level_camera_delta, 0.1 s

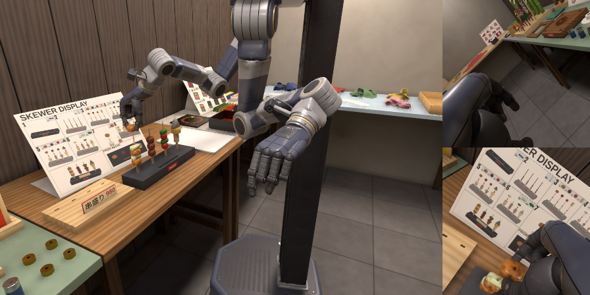R -303 285 863, -5 99 -14, -91 1 42, 12, tips 16 28 124, 15 65 125, 6 45 63, -10 43 56, -22 41 51. L 78 285 460, -24 94 -25, 66 34 67, 25, tips 15 -19 124, 15 -75 126, 6 -44 74, -10 -41 66, -21 -39 59. Base. Camera 497, 0 39 92, 100 1 0

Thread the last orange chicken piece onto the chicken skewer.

R500505501500500500488t501511497i502488497m500500500r500500500l501499501 L500500500500500500501t500500500i500500500m500500500r500500500l500500500 B500500500
